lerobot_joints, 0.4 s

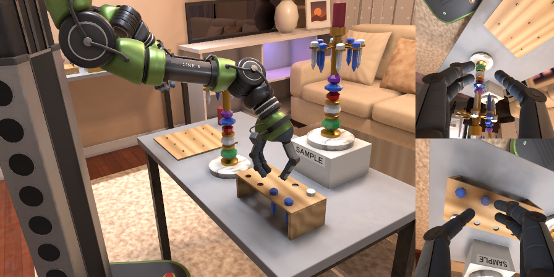R joints -17 4 72 -39 -56 -109, 508 -152 132, 1 -1 -100, -80 60 -1, 31, tips 0 -25 146, 12 23 147, -12 23 146. L joints -22 -54 130 -45 -63 -69, 220 238 269, 31 -14 -94, 42 91 0, 31, tips 0 25 145, 12 -24 147, -12 -24 147. Torso joints 827. Base. Camera 379 -888 538, -3 92 -39, 100 1 -7
{"right_j1.pos": -16.9, "right_j2.pos": 3.6, "right_j3.pos": 72.2, "right_j4.pos": -39.4, "right_j5.pos": -55.7, "right_j6.pos": -109.3, "right_grip.pos": 24, "right_thumb_x.pos": 0.0, "right_thumb_y.pos": -24.7, "right_thumb_z.pos": 145.9, "right_index_x.pos": 11.5, "right_index_y.pos": 23.1, "right_index_z.pos": 146.8, "right_middle_x.pos": -11.5, "right_middle_y.pos": 23.2, "right_middle_z.pos": 146.5, "left_j1.pos": -21.9, "left_j2.pos": -54.0, "left_j3.pos": 130.4, "left_j4.pos": -45.3, "left_j5.pos": -62.8, "left_j6.pos": -68.9, "left_grip.pos": 25, "left_thumb_x.pos": 0.0, "left_thumb_y.pos": 24.7, "left_thumb_z.pos": 145.4, "left_index_x.pos": 11.5, "left_index_y.pos": -23.7, "left_index_z.pos": 146.6, "left_middle_x.pos": -11.5, "left_middle_y.pos": -23.8, "left_middle_z.pos": 146.7, "t1.pos": 827.5, "forward.pos": 0.0, "left.pos": 0.0, "turn_left.pos": 0.0}

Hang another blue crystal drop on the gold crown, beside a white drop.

{"right_j1.pos": -16.9, "right_j2.pos": 6.0, "right_j3.pos": 63.4, "right_j4.pos": -42.6, "right_j5.pos": -50.8, "right_j6.pos": -104.1, "right_grip.pos": 24, "right_thumb_x.pos": 0.0, "right_thumb_y.pos": -24.8, "right_thumb_z.pos": 145.9, "right_index_x.pos": 11.5, "right_index_y.pos": 23.2, "right_index_z.pos": 146.7, "right_middle_x.pos": -11.5, "right_middle_y.pos": 24.0, "right_middle_z.pos": 147.3, "left_j1.pos": -21.8, "left_j2.pos": -54.0, "left_j3.pos": 130.4, "left_j4.pos": -45.2, "left_j5.pos": -62.7, "left_j6.pos": -69.0, "left_grip.pos": 24, "left_thumb_x.pos": 0.0, "left_thumb_y.pos": 24.0, "left_thumb_z.pos": 145.8, "left_index_x.pos": 11.5, "left_index_y.pos": -24.0, "left_index_z.pos": 146.8, "left_middle_x.pos": -11.5, "left_middle_y.pos": -23.8, "left_middle_z.pos": 146.8, "t1.pos": 827.5, "forward.pos": 0.0, "left.pos": 0.0, "turn_left.pos": 0.0}
